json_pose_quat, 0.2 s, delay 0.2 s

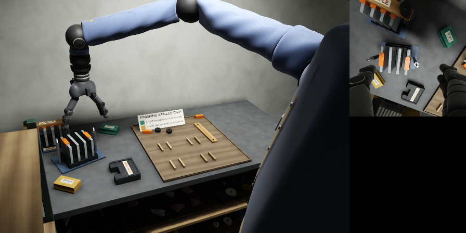R 952 -190 1039, 0 0 -100, -28 -96 0, 152, tips 0 -92 176, 15 90 178, -15 90 178. Camera 97 611 1654, 41 -78 -46, -87 -49 5
{"arm": {"position": [0.952, -0.190, 1.039], "rotation": [0.002, -0.990, 0.140, -0.001], "gripper": 0.152, "thumb": [0.000, -0.092, 0.176], "index": [0.015, 0.090, 0.178], "middle": [-0.015, 0.090, 0.178]}}

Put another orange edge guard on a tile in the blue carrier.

{"arm": {"position": [0.948, -0.198, 1.037], "rotation": [0.002, -0.985, 0.172, 0.000], "thumb": [0.000, -0.090, 0.177], "index": [0.015, 0.089, 0.178], "middle": [-0.015, 0.088, 0.178]}}
